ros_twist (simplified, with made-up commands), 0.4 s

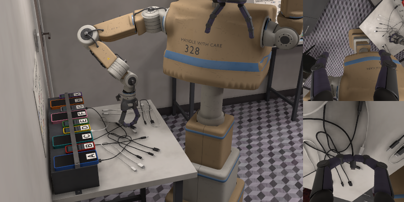R 180 -329 40, 5 2 -100, -95 32 -4, 0, tips 0 -9 130, 0 7 130. L 255 124 559, 0 0 -100, 0 -100 0, 126, tips 0 75 146, 0 -74 147. Base. Camera 1381 441 870, -79 -43 -44, -47 88 -2

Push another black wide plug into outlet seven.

right_twist: {linear: {x: 0.018, y: -0.081, z: 0.020}, angular: {x: 0.02, y: 0.01, z: -1.13}}
right_gripper: {position: 0.000}
right_thumb: {thumb_x: 0.000, thumb_y: 0.009, thumb_z: -0.005}
right_index: {index_x: 0.000, index_y: -0.008, index_z: -0.007}
left_twist: {linear: {x: 0.000, y: 0.000, z: 0.000}, angular: {x: 0.00, y: 0.00, z: 0.00}}
left_gripper: {position: 0.126}
left_thumb: {thumb_x: 0.000, thumb_y: 0.000, thumb_z: 0.000}
left_index: {index_x: 0.000, index_y: 0.000, index_z: 0.000}
cmd_vel: {linear: {x: 0.000, y: 0.000}, angular: {z: 0.000}}
